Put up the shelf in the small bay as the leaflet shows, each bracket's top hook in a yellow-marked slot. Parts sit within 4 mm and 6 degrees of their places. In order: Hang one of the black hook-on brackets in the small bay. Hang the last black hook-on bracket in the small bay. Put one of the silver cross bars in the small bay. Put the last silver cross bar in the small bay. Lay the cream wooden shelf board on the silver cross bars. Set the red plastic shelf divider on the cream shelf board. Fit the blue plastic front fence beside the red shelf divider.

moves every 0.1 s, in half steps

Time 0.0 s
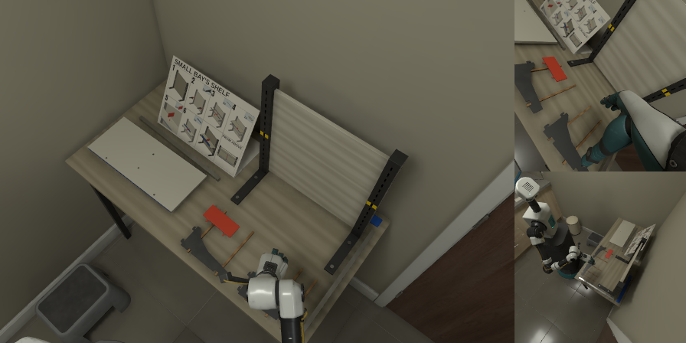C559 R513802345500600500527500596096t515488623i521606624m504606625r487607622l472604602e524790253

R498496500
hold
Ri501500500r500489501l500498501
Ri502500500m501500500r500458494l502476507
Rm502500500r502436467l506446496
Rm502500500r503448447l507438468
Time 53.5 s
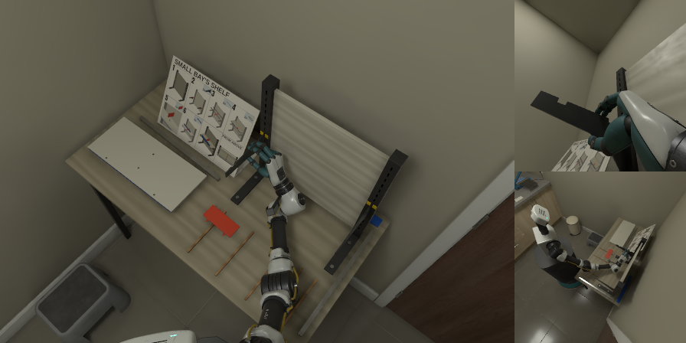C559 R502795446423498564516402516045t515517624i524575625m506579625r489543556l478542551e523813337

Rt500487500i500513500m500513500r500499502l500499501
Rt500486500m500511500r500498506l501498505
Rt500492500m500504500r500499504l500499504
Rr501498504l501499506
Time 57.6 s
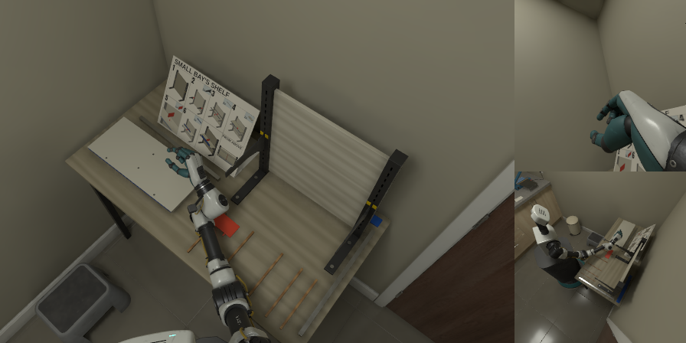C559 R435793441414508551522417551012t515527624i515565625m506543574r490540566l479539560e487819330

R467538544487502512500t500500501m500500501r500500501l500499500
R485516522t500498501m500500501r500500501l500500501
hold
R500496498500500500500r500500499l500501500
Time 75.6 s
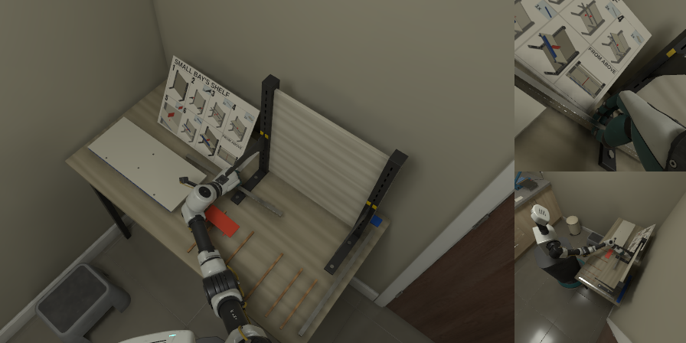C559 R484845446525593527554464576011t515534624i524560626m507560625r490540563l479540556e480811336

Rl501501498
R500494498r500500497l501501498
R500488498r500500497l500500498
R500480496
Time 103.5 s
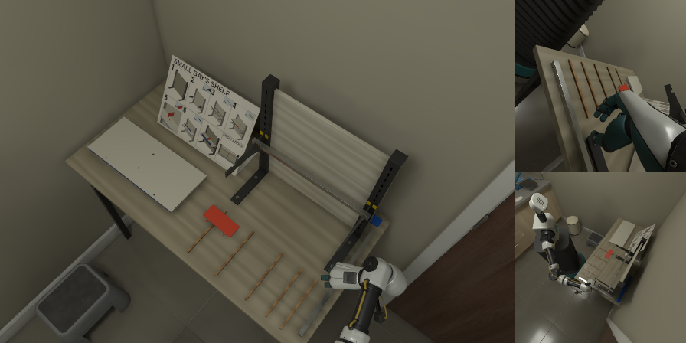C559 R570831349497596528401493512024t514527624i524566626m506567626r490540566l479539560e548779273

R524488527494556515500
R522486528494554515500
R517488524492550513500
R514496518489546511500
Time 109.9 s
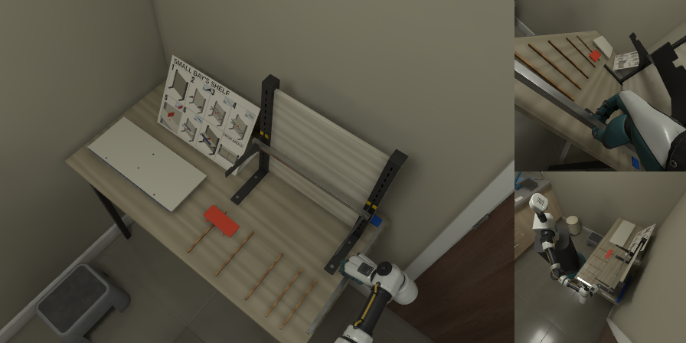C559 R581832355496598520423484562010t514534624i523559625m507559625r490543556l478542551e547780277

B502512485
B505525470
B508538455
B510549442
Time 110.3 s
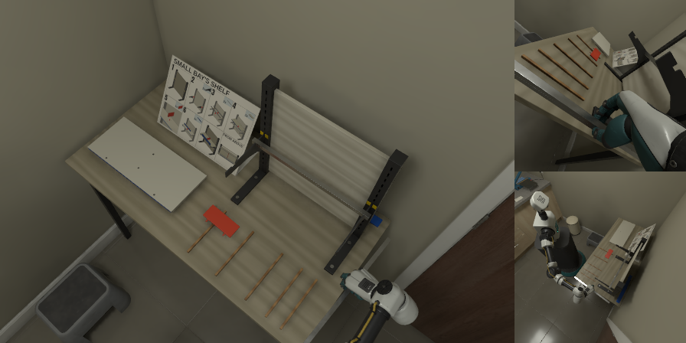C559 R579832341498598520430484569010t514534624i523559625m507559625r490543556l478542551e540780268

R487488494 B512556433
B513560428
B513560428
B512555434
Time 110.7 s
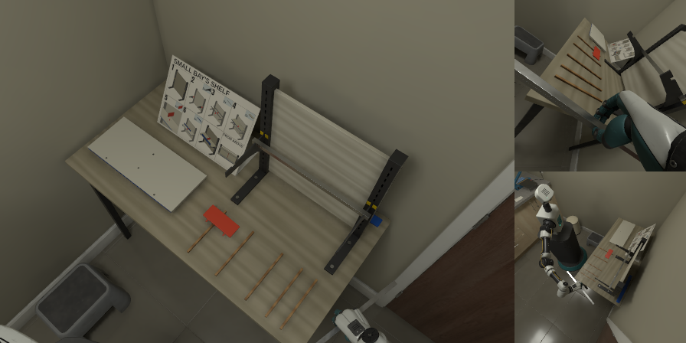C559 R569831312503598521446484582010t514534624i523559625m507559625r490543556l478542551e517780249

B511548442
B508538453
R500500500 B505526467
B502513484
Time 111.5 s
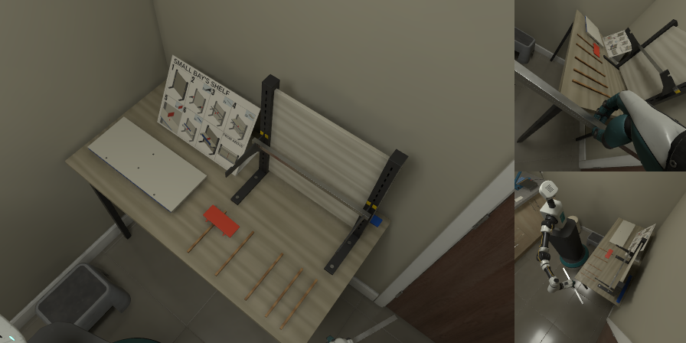C559 R562832296505598520457484589010t514534624i523559625m507559625r490543556l478542551e498780240

hold
hold
hold
hold
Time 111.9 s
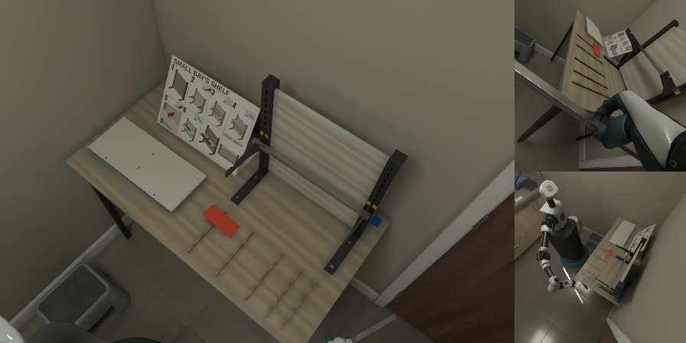C559 R562832296505598520456484589010t514534624i523559625m507559625r490543556l478542551e498780240

hold
hold
R496494513508504501500
R496494529518506502500
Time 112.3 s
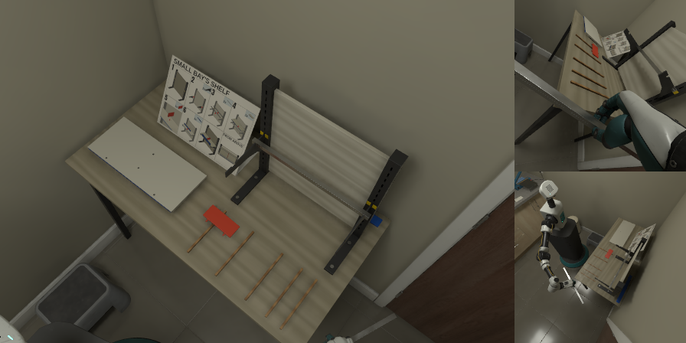C559 R562832298505597523458481589010t514534624i523558625m507559625r490543556l478542551e498780240

R498496549531510502500t503519493i498489496
R500496561537514503500
R501496568539518505500
R499494575541518507500
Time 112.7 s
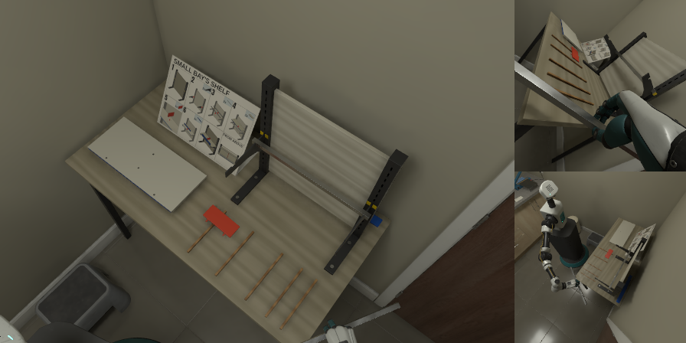C559 R563832312505589546467458585010t514534624i523558625m507559625r490543556l478542551e498784243

R496494583541520509500
R493498592539524509500
R491502604533526510500
R488508614528528511500
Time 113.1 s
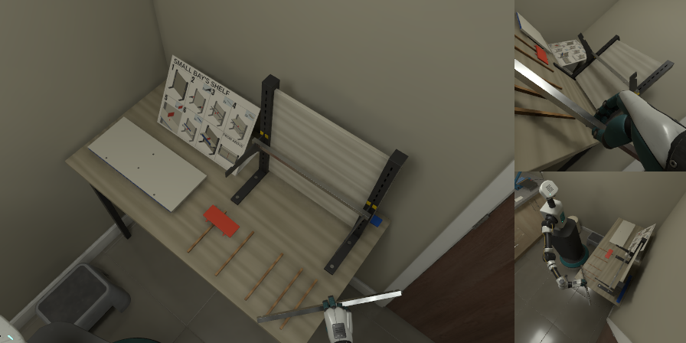C559 R563832332509575566484436575010t515534624i523558625m507559625r490543556l478542551e495791249

R481508623518530514500
R475512624508530515500
R467508609498528516500
R461500590492526517500
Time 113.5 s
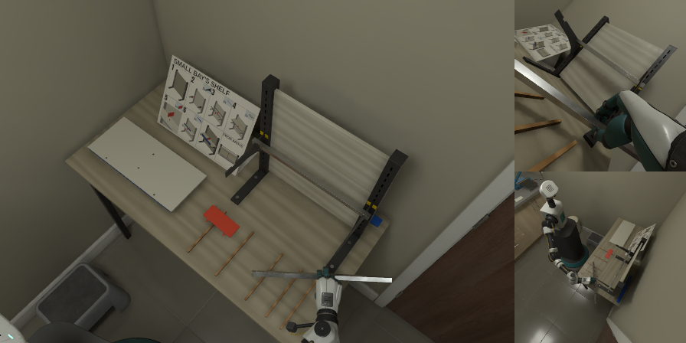C559 R559836356513574566507433574010t515534624i523558625m507559625r490543556l478542551e490801258

R458488566490522517500
R459480545488518516500
R460476531488516514500
R457470526490518513500
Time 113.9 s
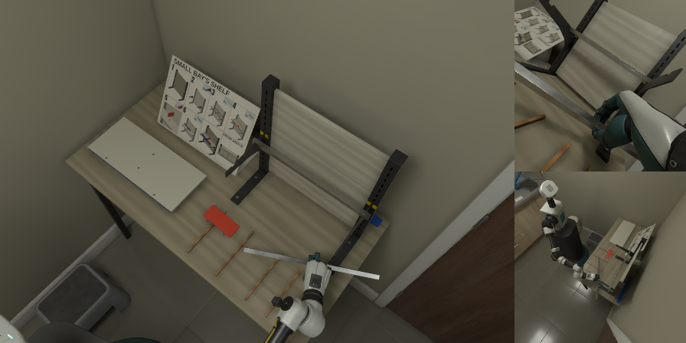C559 R551833365513580558523441577010t514534624i523558625m507559625r490543556l478542551e484809261

R454464522490520513500
R450456520488524514500
R448438523484528514500
R446420523480532515500
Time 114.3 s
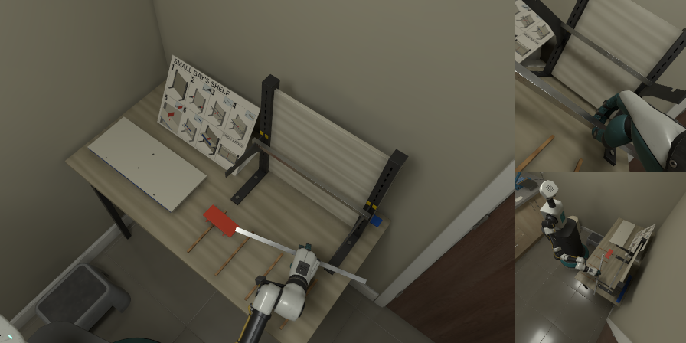C559 R542826368513586550539450577010t514534624i523558625m507559625r490543556l478542551e478815265

R448402523475536513500
R450392520475536513500
R450380518475536513500
R450374518475534513500
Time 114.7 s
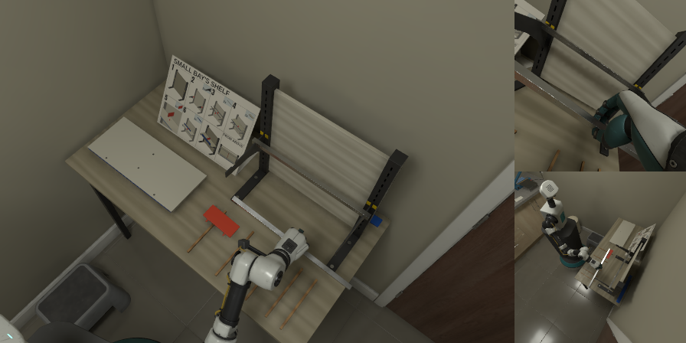C559 R532804373514594530564468570010t514534624i523558625m507559625r490543556l478542551e472814285

R455372526475526511500
R458372537475518507500
R466376553476508501500
R472388568475498497500
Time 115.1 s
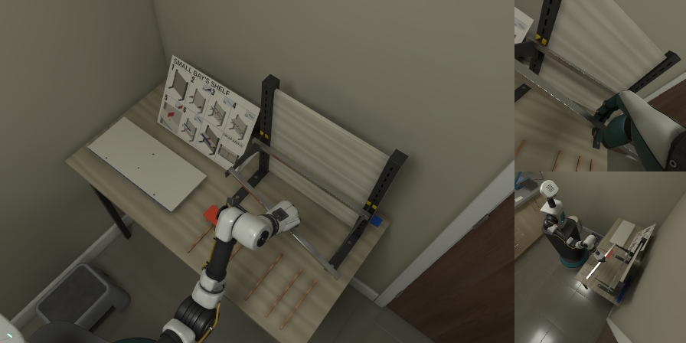C559 R525780381513598512572482567010t515534624i523558625m507559625r490543556l478542551e465796313

R487416576479486495500
R497450575481478494500m499493497
R507496554489484495500
R510528533496492497500
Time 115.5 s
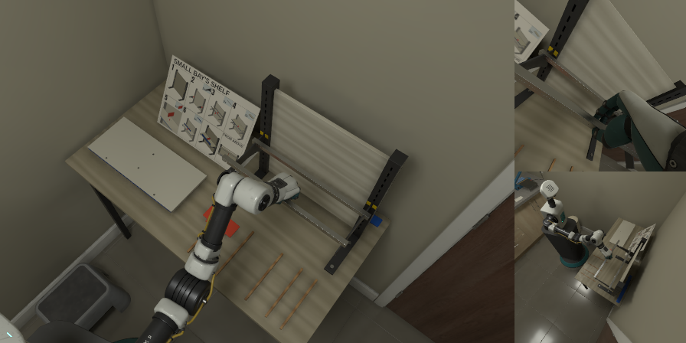C559 R525773394515599503565488576010t514534624i523558625m506559625r490543556l478542551e461775325

R512548519
R510544515
R505526507
R500508502
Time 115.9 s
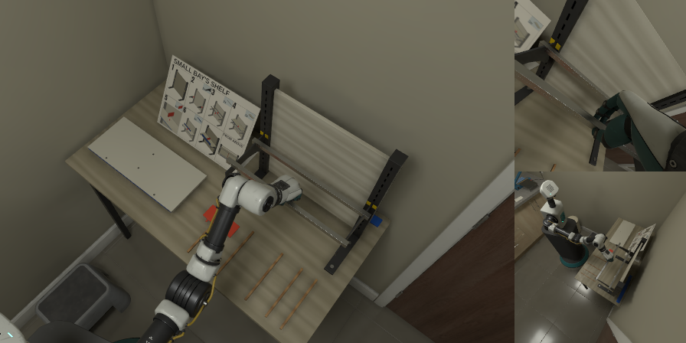C559 R527781396515599502564488576010t514534624i523558625m506559625r490543556l478542551e461777324

hold
hold
hold
R498498498500498500500
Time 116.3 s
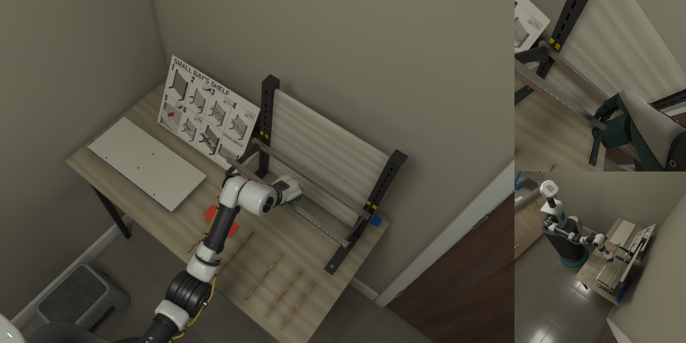C559 R527781396515599503564488576010t514534624i523558625m506559625r490543556l478542551e461777324

R498504498
R498506498502498500500
R498506498502498500500
R498504496
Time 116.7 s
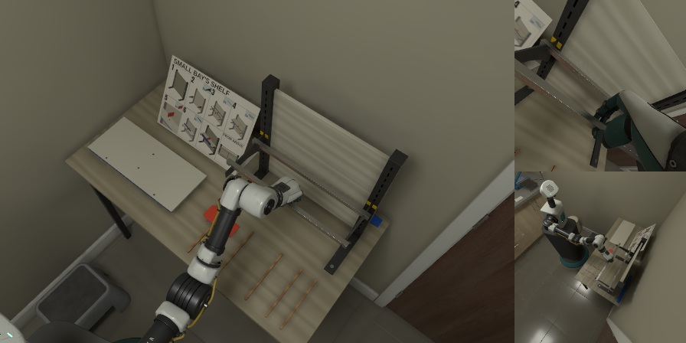C559 R527783396515599504563488577010t514534624i523558625m506559625r490543556l478542551e461779323

R498506496
R498506498
R498506498
R498504500
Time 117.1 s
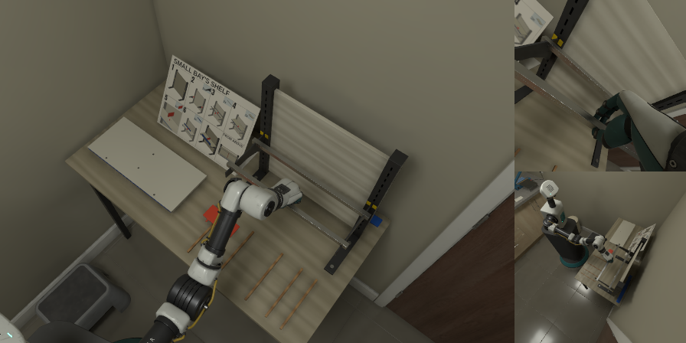C559 R528786396515599504563488577010t514534624i523558625m506559625r490543556l478542551e461781323

R498504500
R498502502
R500502504
R503502506
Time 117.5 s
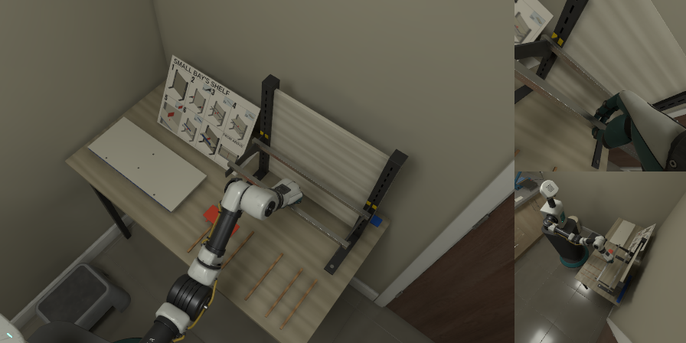C559 R528787397515599504563487577010t514534624i523558625m506559625r490543556l478542551e461781323

R503504506
R502506504
R500502502
R498500498
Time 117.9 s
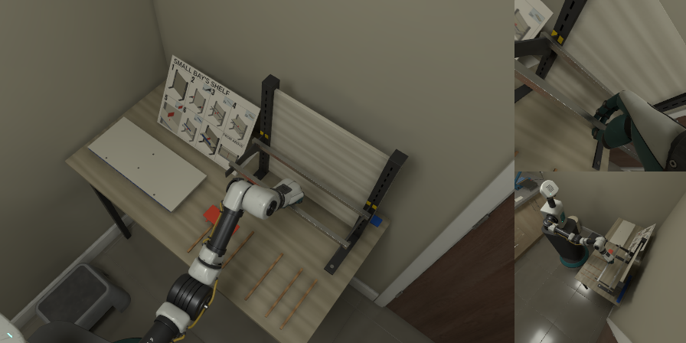C559 R529789398515599503563488577010t514533624i523558625m506559625r490543556l478542551e462780323

R496502499
hold
R496500499
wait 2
R498494498
hold
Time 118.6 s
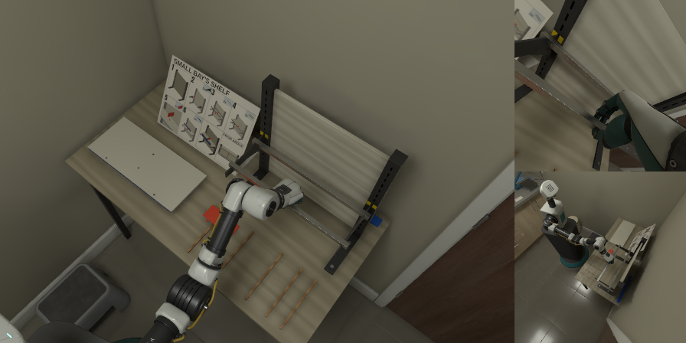C559 R529789398515599504563488577010t514534624i523558625m506559625r490543556l478542551e462780323

Rt502519493i499489495m500494498
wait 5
R496496499t501514495i498493497m500495498
Rt500504499i500498499m500499499
Rt500499500i500501500m500501500
Rt500497500i500503500m500503500
Rt500496500i500504500m500504500
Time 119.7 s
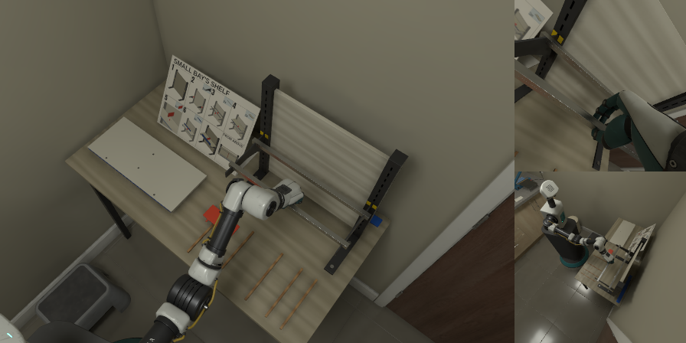C559 R529789398515599504563488577014t514531624i524560625m506561625r490543556l478542551e462781323

hold
Rm500503500r500499502l500499501
Ri500502500r500498504l500499502
R498492498t501500500r500499503l501498505
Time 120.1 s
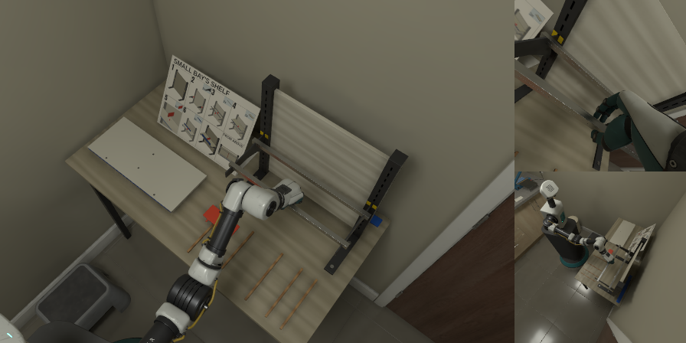C559 R529789398515599504563488577020t514529624i524563625m506564625r490542558l478541552e462781323

R496474497r500499506l501499503
R493456493l501498505
R489442489r500500504
R490446487r500500502l500499504
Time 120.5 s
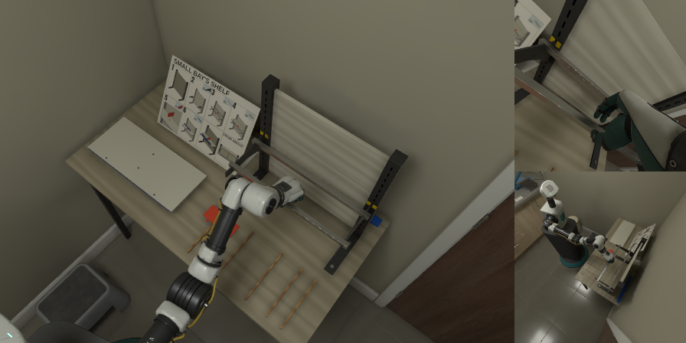C559 R528783397515599504563488577021t515529624i524564625m506565625r490541563l479539557e462777324

R510460485500502496500r500500502l500500502
R528480482501506494500
R525492487
R511494495500502498500r500499501
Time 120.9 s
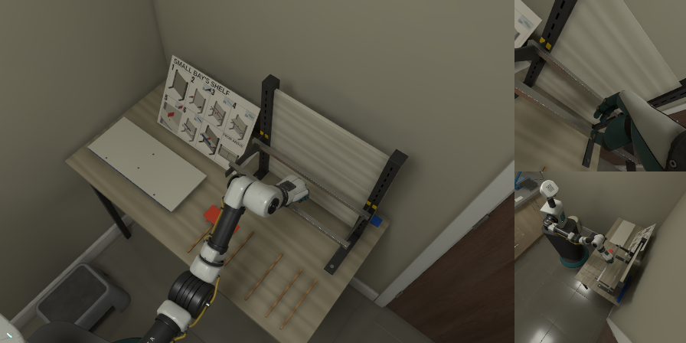C559 R532778394518598504564485575021t515529624i524564625m506565625r490541565l478539559e464775323

hold
hold
hold
R496498497t506502500i500506501m500502501
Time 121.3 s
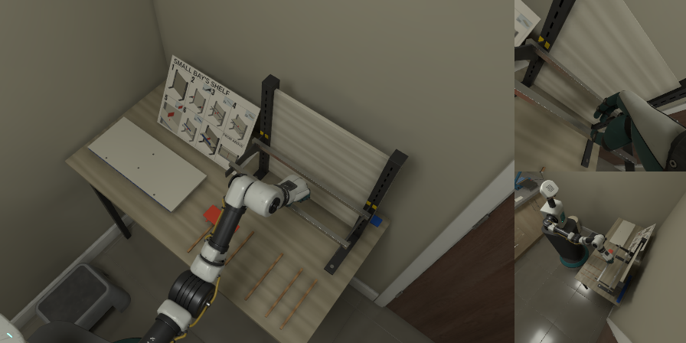C559 R532777394518598503564486575021t515529624i524564625m506565625r490540566l478539559e464774323

Rt529515497i502528501m500515503r500499508l500500502
Rt547534484i502553492m500540504r498512538l500500516
Rt545550468i502561480m499569490r493557553l492525542
Rt519557457i501551472m498572473r492601525l481569534
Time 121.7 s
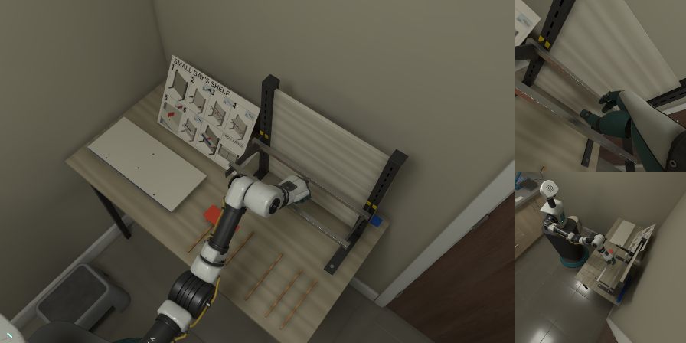C559 R532778394518598503564486575037t562558611i527614619m507605629r488551604l479540578e464775323

Rt494547462m498548473r495589498l481581509
Rt492524479i499509492m499513491l488552492
Ri498496504m499500501l498515492
Rt500491507i493475520m499474517r500495503l500501499
